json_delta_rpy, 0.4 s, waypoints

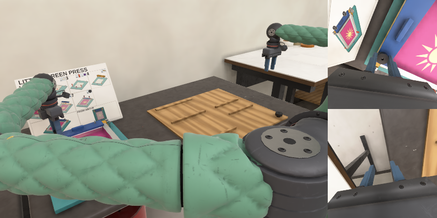R 821 -630 887, 0 0 -100, -7 100 0, 44. L 886 550 818, 0 1 -100, -94 -34 0, 29. Base. Camera -89 522 1322, 80 -40 -45, -46 -88 -5

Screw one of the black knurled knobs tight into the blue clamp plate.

{"right": {"position": {"x": -0.3, "y": -0.2, "z": 0.4}, "rotation": {"roll": 0.1, "pitch": -0.2, "yaw": 0.0}}, "left": {"position": {"x": 0.2, "y": -0.6, "z": 0.3}, "rotation": {"roll": 0.0, "pitch": 0.0, "yaw": -48.5}, "grip": 0.00}, "base": {"forward": 0.0, "left": 0.1, "turn_left": 0.0}}
